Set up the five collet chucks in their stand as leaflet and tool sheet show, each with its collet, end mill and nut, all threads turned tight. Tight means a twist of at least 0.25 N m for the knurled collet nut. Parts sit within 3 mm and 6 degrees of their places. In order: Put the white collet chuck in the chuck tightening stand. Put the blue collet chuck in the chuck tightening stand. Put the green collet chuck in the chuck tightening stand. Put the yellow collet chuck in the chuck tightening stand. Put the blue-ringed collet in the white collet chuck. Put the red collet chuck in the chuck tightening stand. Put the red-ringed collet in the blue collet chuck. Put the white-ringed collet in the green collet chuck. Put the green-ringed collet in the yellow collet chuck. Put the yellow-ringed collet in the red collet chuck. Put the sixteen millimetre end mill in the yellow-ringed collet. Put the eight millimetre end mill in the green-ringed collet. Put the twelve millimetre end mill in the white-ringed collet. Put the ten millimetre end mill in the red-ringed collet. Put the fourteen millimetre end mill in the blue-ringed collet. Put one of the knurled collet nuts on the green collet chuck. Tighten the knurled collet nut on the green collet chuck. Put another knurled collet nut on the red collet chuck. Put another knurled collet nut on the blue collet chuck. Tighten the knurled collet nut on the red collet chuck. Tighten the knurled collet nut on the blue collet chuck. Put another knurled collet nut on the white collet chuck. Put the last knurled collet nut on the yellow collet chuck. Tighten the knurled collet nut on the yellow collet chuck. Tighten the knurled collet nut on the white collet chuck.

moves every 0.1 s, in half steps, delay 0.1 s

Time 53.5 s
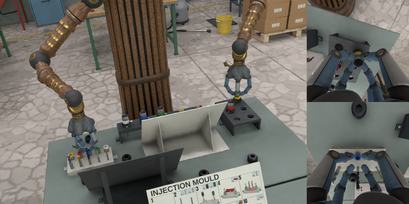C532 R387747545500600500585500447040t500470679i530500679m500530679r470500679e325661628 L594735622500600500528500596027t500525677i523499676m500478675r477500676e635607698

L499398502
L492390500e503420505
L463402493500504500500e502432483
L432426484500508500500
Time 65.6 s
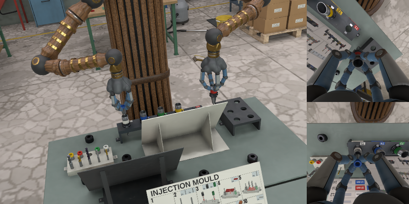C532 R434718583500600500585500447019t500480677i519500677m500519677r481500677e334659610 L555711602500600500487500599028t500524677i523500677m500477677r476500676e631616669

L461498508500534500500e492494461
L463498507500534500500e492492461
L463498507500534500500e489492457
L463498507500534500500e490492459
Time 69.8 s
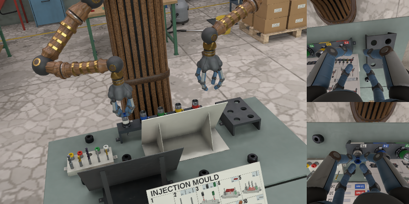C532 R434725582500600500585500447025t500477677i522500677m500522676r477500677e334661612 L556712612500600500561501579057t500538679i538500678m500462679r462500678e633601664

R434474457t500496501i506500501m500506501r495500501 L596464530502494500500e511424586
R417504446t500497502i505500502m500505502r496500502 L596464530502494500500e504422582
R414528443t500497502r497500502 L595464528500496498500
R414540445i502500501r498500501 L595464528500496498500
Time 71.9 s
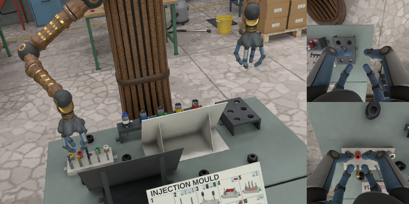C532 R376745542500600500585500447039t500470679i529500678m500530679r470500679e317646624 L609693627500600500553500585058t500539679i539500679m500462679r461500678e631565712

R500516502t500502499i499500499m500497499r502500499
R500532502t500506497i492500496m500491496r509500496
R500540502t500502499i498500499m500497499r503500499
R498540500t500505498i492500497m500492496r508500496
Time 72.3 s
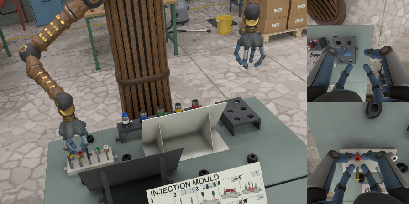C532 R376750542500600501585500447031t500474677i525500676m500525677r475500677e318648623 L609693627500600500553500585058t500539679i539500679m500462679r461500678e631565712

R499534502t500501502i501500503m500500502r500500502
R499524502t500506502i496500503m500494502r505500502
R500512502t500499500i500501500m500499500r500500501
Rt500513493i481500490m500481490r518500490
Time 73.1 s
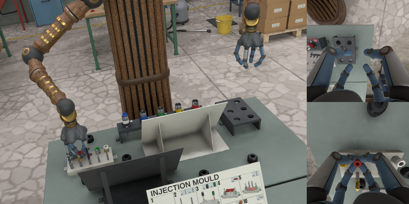C532 R376757542500600500585500447019t500479677i519500676m500518676r480501676e320651623 L609693627500600500553500585058t500539679i539500679m500462679r461500678e631565712

R499492502
R499482502m499479487r522498487
R499458502
R500432502
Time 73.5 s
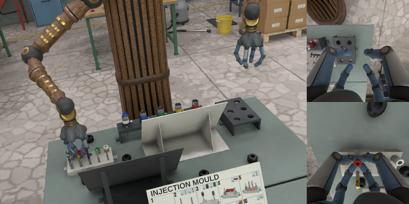C532 R376754542500600500585500447020t500479677i519500676m501519676r480501676e320651624 L609693627500600500553500585058t500539679i539500679m500462679r461500678e631565712

R499408502t500517490i477500486m498478487r524498486e474456494
R500398502t500519488i473500483m498474484r527498483e473452492
R505396505t500522486i470500480m499471481r530498480e478456493
R517400510t500523485i469500478m499470479r532498478e484462492
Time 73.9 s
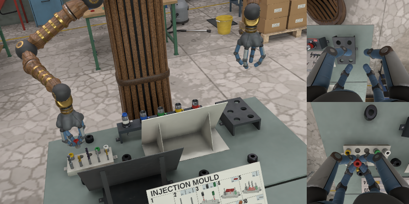C532 R376734542500600500585500447019t500479677i519500676m500518676r480500677e314643624 L609693627500600500553500585058t500539679i539500679m500462679r461500678e631565712

R544422526e493476487
R570448542e504494483
R586470549e515510476
R591484552e524520471
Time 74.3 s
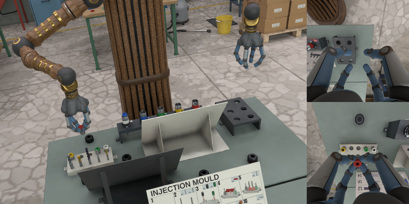C532 R387719549500600500585500447019t500480677i519500676m500518676r481500677e312637622 L609693627500600500553500585058t500539679i539500679m500462679r461500678e631565712

R593490553e530528470
R592492554e533528467
R592494554r531497478e536528462
R592492554
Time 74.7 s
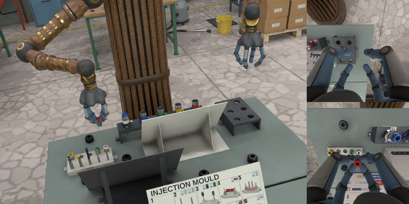C532 R408717560500600500585500447019t500480677i519500676m500518676r481500677e318642616 L609693627500600500553500585058t500539679i539500679m500462679r461500678e631565712

R592490554
R592492554
R590494554
R590492554
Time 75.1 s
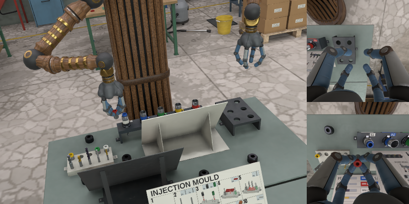C532 R428716571500600500585500447019t500480677i519500676m500518676r481500676e328650607 L609693627500600500553500585058t500539679i539500679m500462679r461500678e631565712

R590492554e570532452
R589494552e570504431
R584498549i469500478m498471480r531496478e570500435
R573502544e570516458
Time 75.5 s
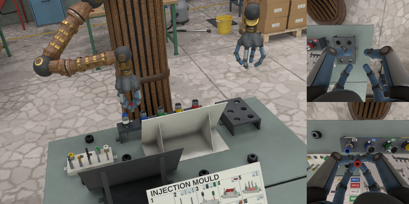C532 R448715582499600500585500447019t500480677i519500676m500518676r481500676e343655595 L609693627500600500553500585058t500539679i539500679m500462679r461500678e631565712

R551510533e551524481
R528514520
R511510512
R503504505
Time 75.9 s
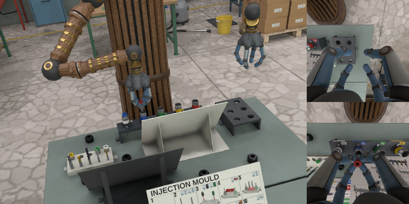C532 R458717588500600500585500447019t500480677i519500676m500518676r480500677e354659590 L609693627500600500553500585058t500539679i539500679m500462679r461500678e631565712

R499502502
hold
hold
R499498502
R499500502
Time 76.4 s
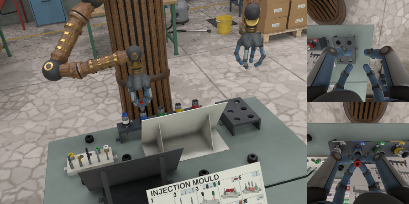C532 R459718588500600500585500447019t500480677i519500676m500518676r480500677e355659590 L609693627500600500553500585058t500539679i539500679m500462679r461500678e631565712

R499514502
R496530501
R496536501
R498534500
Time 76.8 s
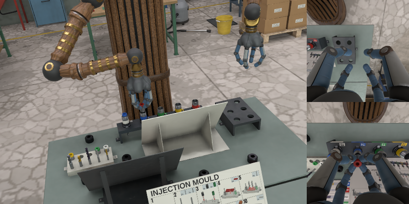C532 R459723588500600500585500447019t500480677i519500676m500518676r480500677e355660591 L609693627500600500553500585058t500539679i539500679m500462679r461500678e631565712

R500530500
R499526502t500518489i475500484m499478486r525497484
R498516500t500506497i491500496m500492496r509499496
Rt500499500i501500500m500501500r499500500
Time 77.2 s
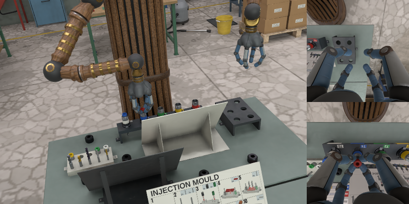C532 R459729588500600500585500447019t500479677i519500676m500518676r480500677e355662592 L609693627500600500553500585058t500539679i539500679m500462679r461500678e631565712

Rt500499500i501500500m500501500r499500500
R499494502t500499499i501500499m500501499r499500499
R496466501t500498499i502500499m500502499r499500499 L496498501
R489440497t500496499i504500499m500504499r497500499
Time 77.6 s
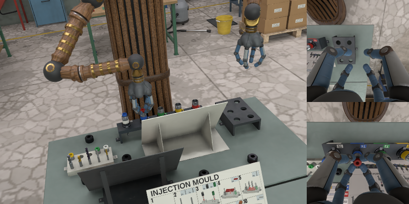C532 R459728588500600500585500447024t500477677i521500676m500520676r478500677e355662593 L609693627500600500553500585058t500539679i539500679m500462679r461500678e631565712

R463442476500502500500t500496501i504500501m500506501r496500501
R435462454500504500500t500496501i505500502m500506502r495500501
R417494440500504500500t500497501i504500502m500505502r495500502
R412520437500504500500t500498501i504500502m500504502
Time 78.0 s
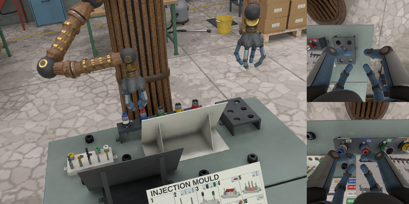C532 R450718581500600500584500446034t500472678i526500677m500526677r474500677e348657593 L609693627500600500553500585058t500539679i539500679m500462679r461500678e631565712

R412532437500506500500
R414534437t500499501i502500501e444470532
R414534435500504500500e451470529
R412534435500504500500r499500500e458476529
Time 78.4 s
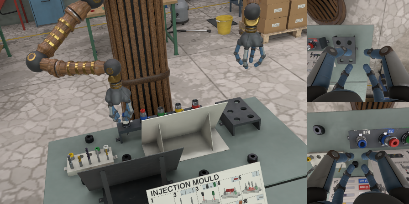C532 R431725567500600500582500443039t500470679i529500679m500529679r471500678e334650601 L609693627500600500553500585058t500539679i539500679m500462679r461500678e631565712

R415538439500506500500e466484529
R420546442
R433558453498504500500
R451568467
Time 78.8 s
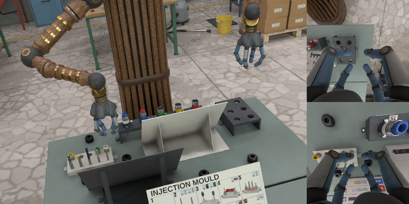C532 R413735553500600501580500441039t500470679i529500679m500529679r471500678e326646607 L609693627500600500553500585058t500539679i539500679m500462679r461500678e631565712

R473558484
R491538496
R500522502
R500512502
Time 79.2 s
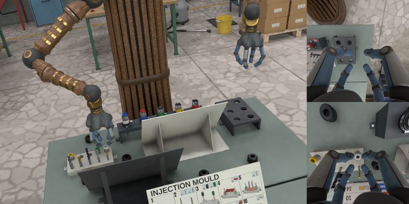C532 R408746550500600501580500440039t500470679i529500679m500529679r470500678e327649610 L609693627500600500553500585058t500539679i539500679m500462679r461500678e631565712

hold
R499500502
hold
hold
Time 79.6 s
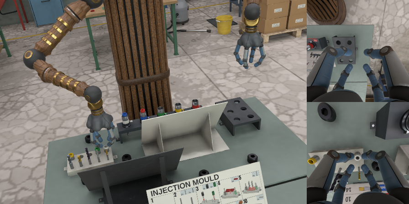C532 R409747550500600500580500440039t500470679i529500679m500529679r470500678e327650610 L609693627500600500553500585058t500539679i539500679m500462679r461500678e631565712

R498518500t500502500i498500500m500499500r502500500
R498538500t500504498i494500498m500495498r505500498
R499542502t500502500i498500500m500498500r501500500
R499532502t500507500i494500500m500494500r505500500
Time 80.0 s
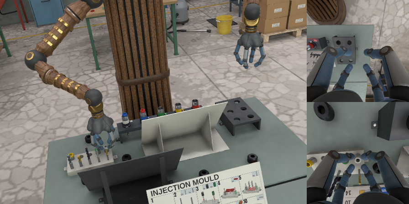C532 R408753550500600500580500440034t500473678i526500678m500527678r473500678e328652610 L609693627500600500553500585058t500539679i539500679m500462679r461500678e631565712

R499518502t500509501i497500501m500491501r509500501
Rt500505500i496500500m500496500r509500501
Rt500504500i495500500m500495500r504500500
Rt500500499i495500500m500500499r499500499
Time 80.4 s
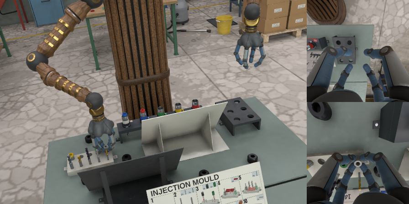C532 R408756550500600500580500440023t500479679i522500679m500522679r479500680e329654611 L609693627500600500553500585058t500539679i539500679m500462679r461500678e631565712

Rt500509496i490500495m500488494r512500494
Rt500517491i479500487m500476486r525500486
R498494500t500516491
R498482500t500514492i482500489m499479488r521499488
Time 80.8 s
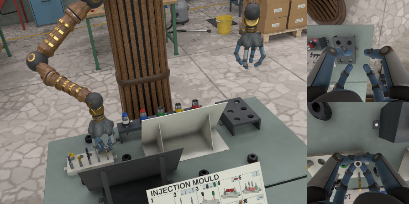C532 R408756550500600500580500440019t500481678i520500678m501520678r481500678e329654611 L609693627500600500553500585058t500539679i539500679m500462679r461500678e631565712

R499454502t500513493m499480489r520499489e487476491
R499424502i483501490m498481489r519499489
R499402502m498480489r520499489
R498392500t500515492i480501488m498478487r522499487
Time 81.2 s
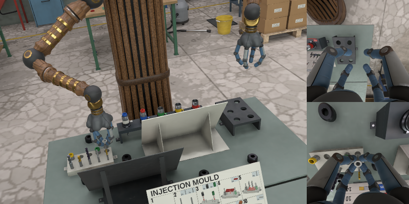C532 R408744550500600500580500440019t500481678i520500678m501520678r481500678e327650610 L609693627500600500553500585058t500539679i539500679m500462679r461500678e631565712

R499388502t500516490i478501486m498476485r524499485
R506390507t500517490m498475485r525499485e485454479
R532410521e501468469
R563434538i477501485m499474484r526499484
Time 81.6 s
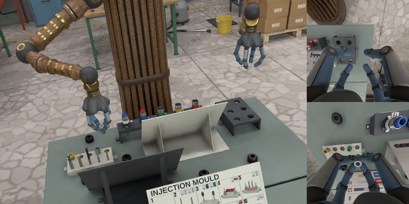C532 R410721551500600499580499440019t500481678i519500678m500520678r481500678e322640608 L609693627500600500553500585058t500539679i539500679m500462679r461500678e631565712

R585464551
R594486557
R595500559
R595502561
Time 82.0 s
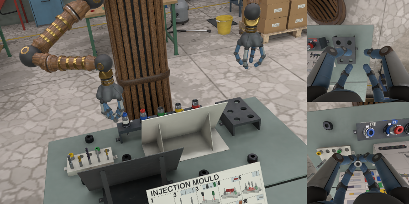C532 R428714562500600500580500440019t500481678i519500677m500520678r481500678e329642599 L609693627500600500553500585058t500539679i539500679m500462679r461500678e631565712

R593502559e571534456
R595502559e578532456
R595502559e585536460
R593502559e590538463
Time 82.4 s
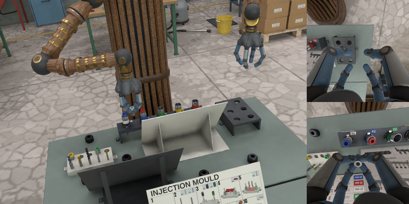C532 R450715574500600500580500440019t500481678i519500677m500520678r481500678e344650590 L609693627500600500553500585058t500539679i539500679m500462679r461500678e631565712

R593504559e593538469
R593504559e597516458
R588504556e595494450
R578504551e588502464
